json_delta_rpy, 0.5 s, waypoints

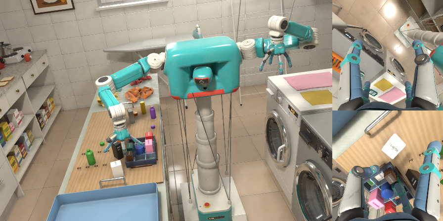R 458 -479 143, 0 -4 -100, -98 -18 0, 50, tips 0 -32 123, 95 0 110, 0 32 123, -93 0 111. L 328 322 422, 0 0 -100, 0 -100 0, 126, tips 0 73 123, 73 0 123, 0 -73 123, -73 0 123. Base. Camera 1693 -226 996, -88 -1 -47, 5 99 -12

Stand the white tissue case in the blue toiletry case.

{"right": {"position": {"x": 38.6, "y": -48.7, "z": -19.7}, "rotation": {"roll": 2.2, "pitch": -0.2, "yaw": 4.3}, "grip": 0.41, "thumb": {"thumb_x": 0.0, "thumb_y": -0.4, "thumb_z": 0.1}, "index": {"index_x": 1.5, "index_y": 0.0, "index_z": -1.4}, "middle": {"middle_x": 0.0, "middle_y": 0.8, "middle_z": 0.1}, "ring": {"ring_x": -2.1, "ring_y": 0.0, "ring_z": -2.1}}, "left": {"position": {"x": 0.1, "y": 0.1, "z": 0.0}}, "base": {"forward": -0.3, "left": 0.0, "turn_left": 0.0}}
